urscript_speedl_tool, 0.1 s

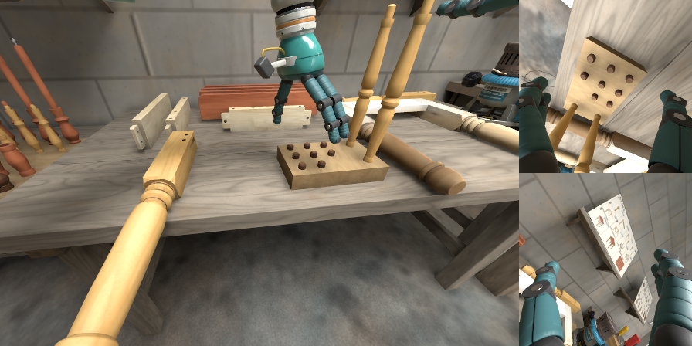R 332 -102 380, -1 -34 94, 42 -86 -30, 126, tips 0 -75 146, 12 74 147, -12 74 147. L 86 141 359, 19 98 -6, -53 15 83, 126, tips 0 85 140, 12 -83 141, -12 -83 141. Base. Head -3 35. Camera 924, 0 58 82, 100 0 0

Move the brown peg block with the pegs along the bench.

speedl(in_tool([0.000, 0.000, 0.000, 0.00, 0.00, 0.00]), a=5) # right
rq_move(0) # right
set_thumb([0.000, 0.000, 0.000]) # right
set_index([0.000, 0.000, 0.000]) # right
set_middle([0.000, 0.000, 0.000]) # right
speedl(in_tool([-0.078, -0.048, 0.020, -0.12, 0.04, 0.95]), a=5) # left
rq_move(0) # left
set_thumb([0.000, 0.000, 0.000]) # left
set_index([0.000, 0.000, 0.000]) # left
set_middle([0.000, 0.000, 0.000]) # left
set_base([0.000, 0.000, 0.00])
set_head([0.00, 0.00])
